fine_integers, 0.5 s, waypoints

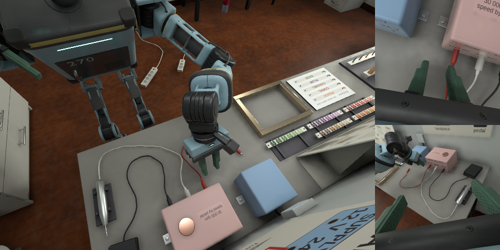R 433 -145 313, 67 58 -46, 64 -77 -3, 110. L 672 219 79, 41 3 -91, 8 -100 0, 30. Base. Camera 808 72 595, -48 24 -84, 41 91 2
43253,-14482,31305,-22621,-8021,-13620,11000,67240,21877,7897,-30566,-1166,-6563,3038,0,0,0

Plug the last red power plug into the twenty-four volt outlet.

43255,-14446,31303,-22630,-8022,-13619,11000,61163,34771,6546,-29662,-4691,-6418,3038,0,-2,1
